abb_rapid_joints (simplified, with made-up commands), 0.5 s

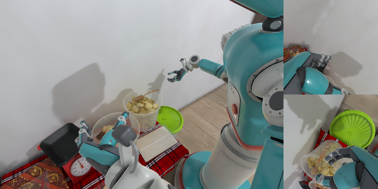R joints -13 25 49 95 85 -68 114, 286 -367 256, 95 31 -3, -4 3 -100, 25, tips 10 13 82, 16 48 83, 4 49 83, -7 27 43, -14 26 40. L joints 27 41 26 117 90 -69 73, 392 202 499, 23 -97 -5, -94 -24 25, 63, tips 10 8 81, 14 -69 82, 3 -70 83, -8 -70 80, -19 -69 68. Torso joints 76. Camera 291 340 677, 18 -76 -62, -98 -20 -4
T_ROB_R: MoveAbsJ [-13.0,25.4,49.1,94.9,84.6,-68.2,114.0], v10, fine, tool0;
T_ROB_R: g_MoveTo 25.4;
T_ROB_R: Set_thumb [10.2,13.3,82.4];
T_ROB_R: Set_index [15.8,48.4,82.5];
T_ROB_R: Set_middle [4.2,48.7,82.7];
T_ROB_R: Set_ring [-7.0,26.7,43.3];
T_ROB_R: Set_little [-14.4,25.6,39.7];
T_ROB_L: MoveAbsJ [27.2,41.2,26.4,117.3,90.3,-69.2,72.8], v10, fine, tool0;
T_ROB_L: g_MoveTo 63.4;
T_ROB_L: Set_thumb [9.9,7.6,81.4];
T_ROB_L: Set_index [13.9,-69.4,82.1];
T_ROB_L: Set_middle [2.6,-69.7,82.7];
T_ROB_L: Set_ring [-8.3,-70.2,80.2];
T_ROB_L: Set_little [-18.6,-68.6,67.6];
Set_torso [75.6];

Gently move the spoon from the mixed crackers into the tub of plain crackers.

Stop;
